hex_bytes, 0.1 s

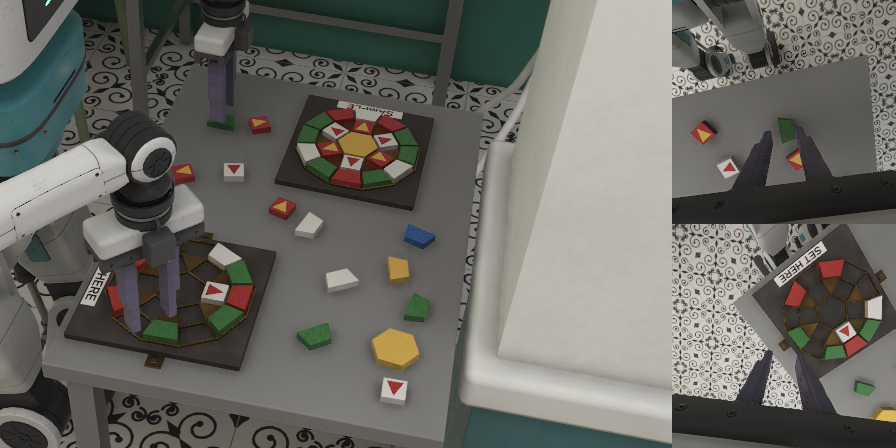R -154 948 851, 0 100 0, 82 0 57, 37. L -107 1004 1356, 0 100 0, 24 0 97, 37. Base. Camera 1896, 5 68 73, 100 -8 0

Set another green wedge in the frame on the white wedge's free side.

800800800800800800B5C80E80A812800800800B5C800800800
